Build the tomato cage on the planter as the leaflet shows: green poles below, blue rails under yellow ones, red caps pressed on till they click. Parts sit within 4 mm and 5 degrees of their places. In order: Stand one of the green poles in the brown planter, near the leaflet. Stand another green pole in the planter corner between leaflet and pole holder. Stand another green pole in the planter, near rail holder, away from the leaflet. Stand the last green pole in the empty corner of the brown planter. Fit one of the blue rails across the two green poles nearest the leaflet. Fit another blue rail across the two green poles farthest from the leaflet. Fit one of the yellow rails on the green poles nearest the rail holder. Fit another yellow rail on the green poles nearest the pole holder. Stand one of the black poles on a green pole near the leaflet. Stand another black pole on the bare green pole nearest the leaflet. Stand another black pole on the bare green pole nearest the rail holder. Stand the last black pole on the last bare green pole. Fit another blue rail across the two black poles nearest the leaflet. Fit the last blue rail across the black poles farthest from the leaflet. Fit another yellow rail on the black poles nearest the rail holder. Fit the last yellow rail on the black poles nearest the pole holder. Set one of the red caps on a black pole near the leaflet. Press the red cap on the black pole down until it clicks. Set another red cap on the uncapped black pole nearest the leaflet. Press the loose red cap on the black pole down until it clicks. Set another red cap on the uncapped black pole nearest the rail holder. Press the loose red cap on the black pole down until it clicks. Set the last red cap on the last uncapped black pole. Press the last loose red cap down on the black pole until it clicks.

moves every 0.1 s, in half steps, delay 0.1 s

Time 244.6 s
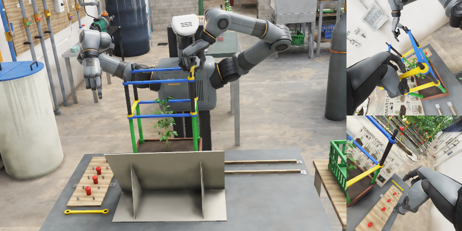C524 R415626613500600499508499400053t517501624i528596625m506544575r487540567e385616715 L511613608495600498599505513006t517470607i525440609m506455563r486457557e607598654

Rt500505493 Lt501503500m500500506r500502507
Rt500504493i500497500 Lm500500506r500501506
Rt500504493i500497499 Lt500499500m500501505r500500504
Rt500504493i500497498 Lm500501504
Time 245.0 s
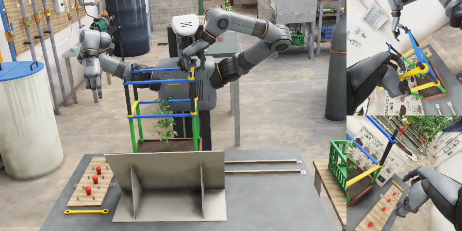C524 R415626613500600499508499400044t517508617i528592625m506544575r487540567e385616715 L511613608495600498599505513015t517476607i526432609m506455570r487460564e607598654

Rt500505493i500496495
Rt500505495i500495493 Lr500500501
Rt500505497i500495493 Lm500500501
Rt500505499i500496493
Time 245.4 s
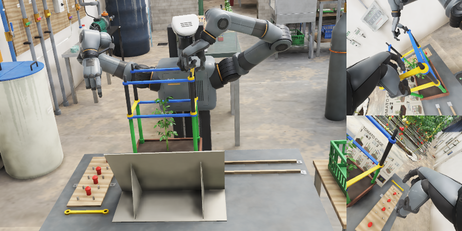C524 R415626613500600499508499400034t517514608i527586620m506544575r487540567e385616715 L511613608495600498599505513014t517475607i526432609m506457574r487460566e607598654

Rt500505500i500496493
Rt500505500i500495493
Ri500495495
Ri500495498
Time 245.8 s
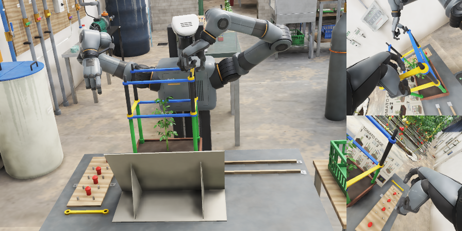C524 R415626613500600499508499400025t517520608i527580611m506544575r487540567e385616715 L511613608495600498599505513014t517475607i526432609m506457575r487460567e607598654

Rt500501500i500496500
Ri500495500
Rt500501500i500495500
Rt500501500i500495500
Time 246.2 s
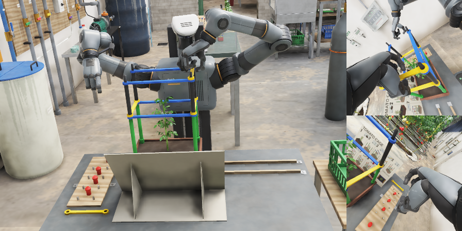C524 R415626613500600499508499400020t517522608i526574609m506544575r487540567e385616715 L511613608495600498599505513014t517475607i526432609m506457575r487460567e607598654

Rt500502500i500495500
Rt500502500i500495500
Rt500502500i500495500
Rt500502500i500495500
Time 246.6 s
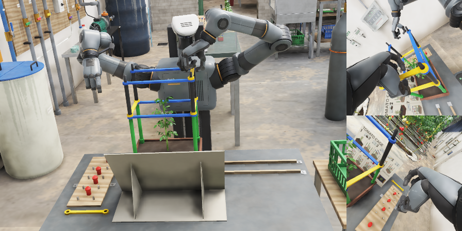C524 R415626613500600499508499400015t517524608i526567609m506544575r487540567e385616715 L511613608495600498599505513014t517475607i526432609m506457575r487460567e607598654

Rt500503500i500495500
Rt500503500i500495500
Rt500503500i500495500
Rt500503500i500495500
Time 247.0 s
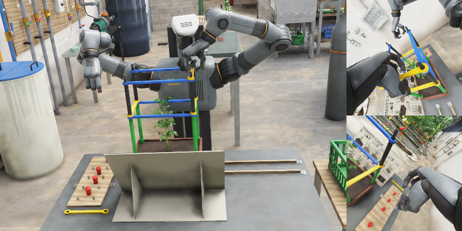C524 R415626613500600499508499400009t518527608i525561609m506544575r487540567e385616715 L511613608495600498599505513014t517475607i526432609m506457575r487460567e607598654

Rt500503500i500495500
Rt500503500i500495500
Rt500504500i500495500
Rt500504500i500495500
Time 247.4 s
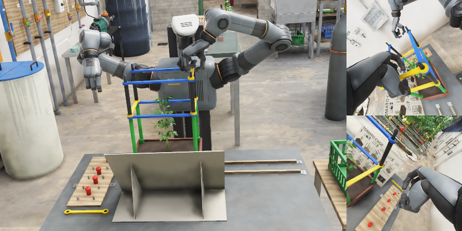C524 R415626613500600499508499400002t518531608i525555609m506544575r487540567e385616715 L511613608495600498599505513014t517475607i526432609m506457575r487460567e607598654

Rt500505500
Rt500505500
Rt500505500
Rt500505500
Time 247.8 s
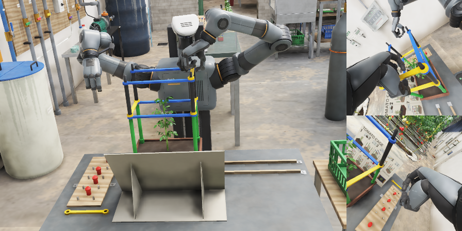C524 R415626613500600499508499400000t518536608i524551609m506544575r487540567e385616715 L511613608495600498599505513014t517475607i526432609m506457575r487460567e607598654

Rt500505500 L500498500
Rt501504498i500496498
R499504496t500502498i500497498m500500497r500500497 L503490500500498500500
R497512487 L506470501500494500500
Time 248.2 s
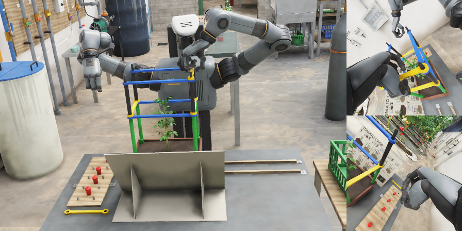C524 R415626613500600499508499400000t517540608i524551610m506544575r487540567e385616715 L511612608495600498599505513014t517475607i526432609m506457575r487460567e607598654

R497520477500500497500m500500497r500500497 L516464497500486500500
R496524473m500500497r500500497 L536482494500474500500e516498529
R495528465499500496500m500500497r500501498 L554502490502464499500
R495534460499500496500 L560514492502460499500
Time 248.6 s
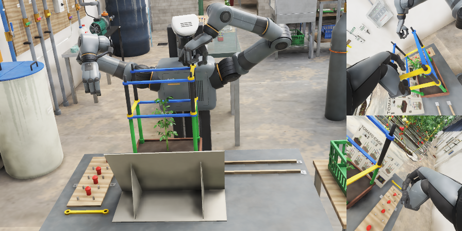C524 R414630609501600500508500400000t517539608i524550609m506544571r487540563e384616713 L515607607495600498597505524014t517475607i526432609m506457575r487460567e608597657

R494540455500500497500r500501499 L559520490502460499500
R492544450501500494500 L558522489500460497500
R492546450501500494500 L556524490500460497500
R492544450499500496500 L555526491502460499500
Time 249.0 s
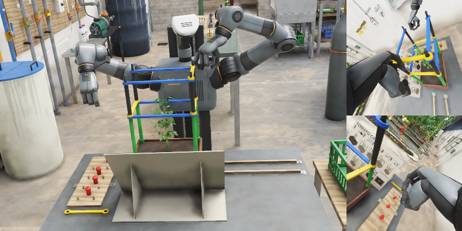C524 R412638599505600500508500400000t517539608i524550609m506544569r487541561e383617706 L528611605497600498586504552014t517475607i526432609m506457575r487460567e616602665

R493544451499502496500 L558524491502460499500
R493544451499502496500 L558526491502460499500
R493546451499500496500 L556526490502460499500
R493546451499500496500 L555526488502462499500
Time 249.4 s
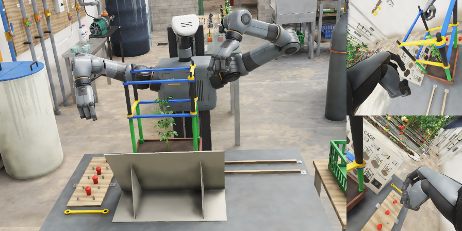C524 R411648588509600501508500400000t517539608i524550609m506544569r487541561e382619698 L540617603498600498566502575014t517475607i526432609m506457575r487460567e621608672

R495546453499500496500 L554528490502462499500
R497548453501500494500 L555528491502460499500
R497548453498500494500 L550524492502464499500
R499550454499500496500 L541520493502472499500
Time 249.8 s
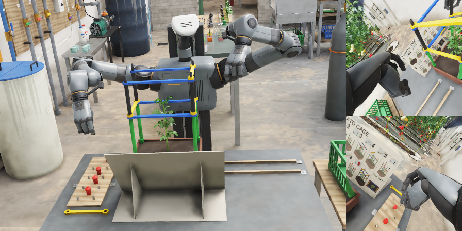C524 R410658577513599501508500400000t517539608i524550609m506544569r487541561e381622689 L553623601499600499541501591014t517475607i526432609m506457575r487460567e625613678

R498550457499500496500 L526512497502482499500
R500552456499502496500i500499499e505514462 L512506498502492499500
R501552457501502494500
R504552458499500496500t500501499 L500500500499500498500
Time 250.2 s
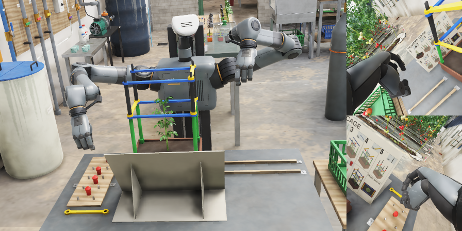C524 R410669567517599501508500400000t517539607i524550609m506544569r487541561e382626680 L559626600500600500527500596014t517475607i526432609m506457575r487460567e626615680

R505556462499500496500
R506556464499500496500 L500500500500500500500
R510556465501500494500i500498499
R513558469499500493500t501502499
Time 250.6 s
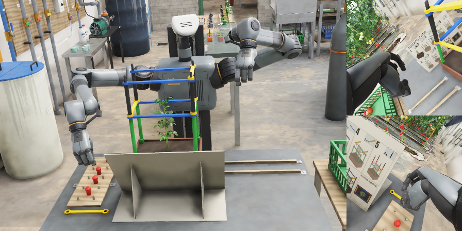C524 R411681559520598501508499400000t517539607i524551609m506544569r487541561e383632671 L559626599500600500526500596014t517475607i526432609m506457575r487460567e626615680

R514558470
R514558473499502496500 L498498501
R514558473499502496500
R514560473499500496500e516528469
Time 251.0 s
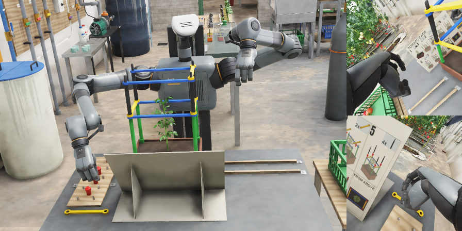C524 R414694552525597501508499400000t517539607i524550609m506544569r487541561e386638664 L559626599500600500526500596014t517475607i526432609m506457575r487460567e626615680

R515560474499500496500e517526468
R514558476501500494500
R509552480499500496500
R507546484499500496500
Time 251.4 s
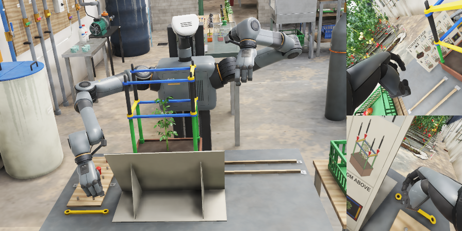C524 R417707546528596502508499400000t517539607i524550609m506544569r487541561e390645657 L559626599500600500526500596014t517475607i526432609m506457575r487460567e626615680

R505542488
R504536492
R502530493499502498500
R501526494
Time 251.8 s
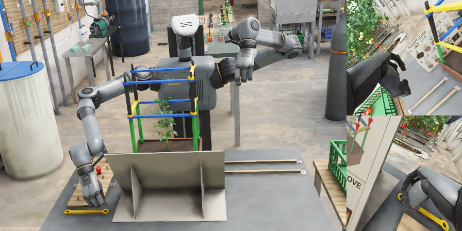C524 R418717543530595501508499400000t517539607i524550609m506544569r487541561e393650654 L559626599500600500527500596014t517475607i526432609m506457575r487460567e626615680

R500518497500500500500
R499508498
hold
hold
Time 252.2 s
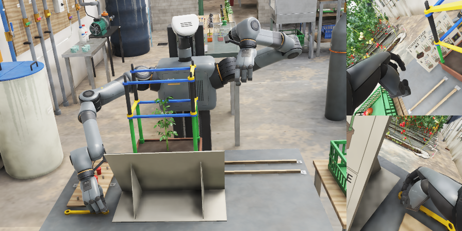C524 R418721542531595501507499400000t517539607i524550609m506544569r487541561e394653653 L559626599500600500527500596014t517475607i526432609m506457575r487460567e626615680

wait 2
R501510502
R504522502
R501522502
R497512500
